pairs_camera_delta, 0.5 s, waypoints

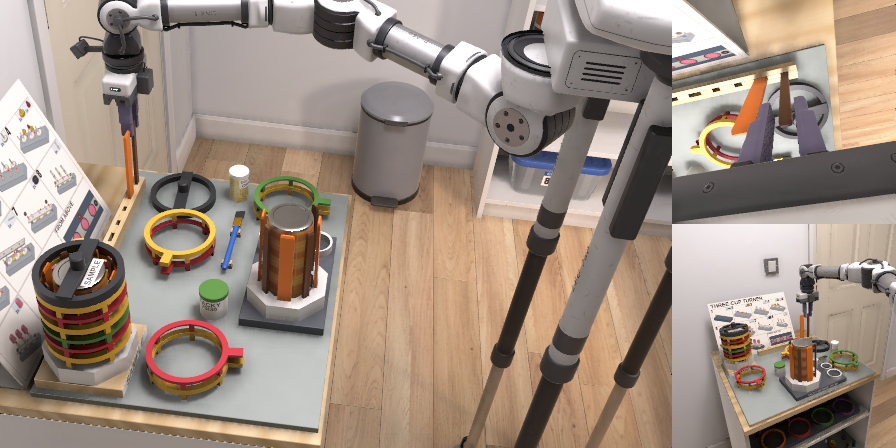R -372 -179 1465, -8 76 64, 9 -64 77, 21. Base. Camera 1005, 8 -76 -64

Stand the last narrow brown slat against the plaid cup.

position x=+0 y=+0 z=+0 grip=-21 | base forward=+0 left=+0 turn_left=+0.0
